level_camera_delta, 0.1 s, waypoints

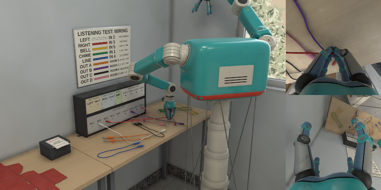R 402 -3 1953, -13 98 12, -91 -7 -40, 126, tips 0 -73 123, 72 0 123, 0 72 123, -72 0 123. L 178 694 1765, 0 100 0, 33 0 95, 0, tips 0 5 125, 6 0 126, 0 -5 123, -6 0 124. Base. Camera 1485, 0 29 96, 100 1 0

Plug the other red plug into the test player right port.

R501500500499501499500m500500500 L499485507500501499500t500486492i479500487m500515490r517500489 B499500501
